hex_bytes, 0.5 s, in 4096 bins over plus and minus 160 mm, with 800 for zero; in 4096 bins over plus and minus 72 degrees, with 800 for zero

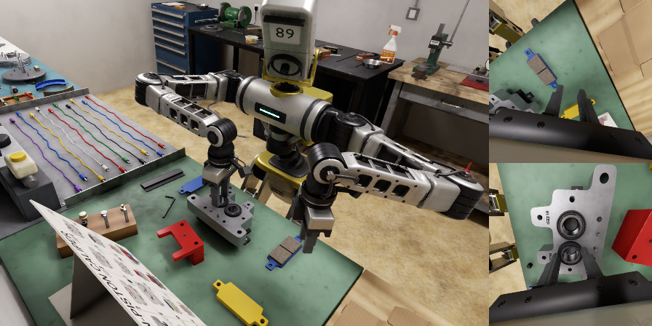R -35 579 679, 0 100 0, -47 0 -88, 40. L 167 518 471, 0 100 0, 3 0 -100, 28. Base. Camera 664, 3 56 83, 100 -6 0

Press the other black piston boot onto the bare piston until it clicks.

70489E7557FF7FF76AA23800800800800800800BE2800800800
